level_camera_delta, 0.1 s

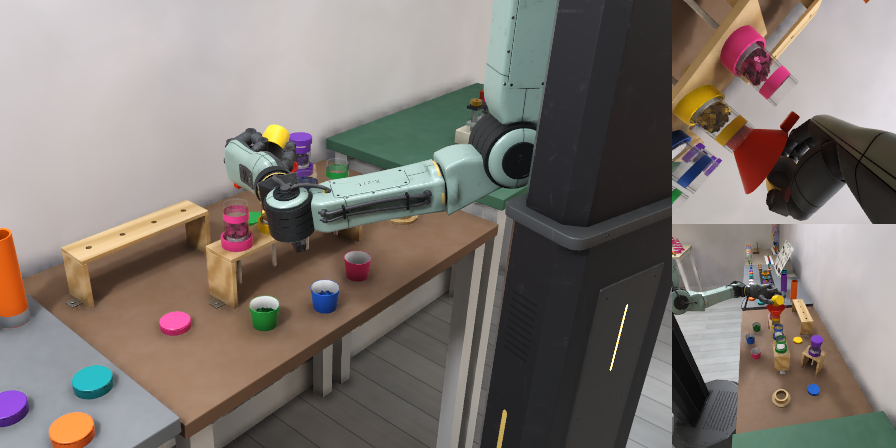R -109 464 1181, 30 -11 95, -95 0 30, 44, tips 19 23 148, 31 85 149, 8 86 150, -13 52 67. Camera 733, 1 47 89, 100 -2 0

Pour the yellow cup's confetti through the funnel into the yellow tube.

R501500504485500505486t500510499i499495499m500496499r500500500
